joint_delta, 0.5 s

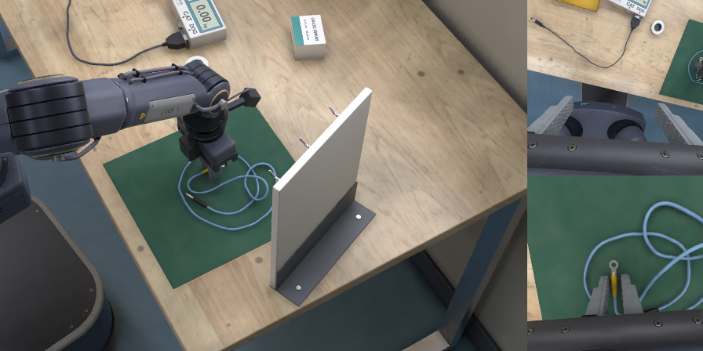R joints 60 30 44 106 -51 53 12, 403 -401 12, 2 0 -100, -4 -100 0, 16. L joints -52 33 -2 60 -12 102 49, 371 -69 353, 0 0 -100, 0 -100 0, 110. Torso joints 494. Camera -60 -1109 1271, 35 42 -84, 78 -63 1

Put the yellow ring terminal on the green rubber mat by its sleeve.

R504477511498520513488520 L500499500501500500500500
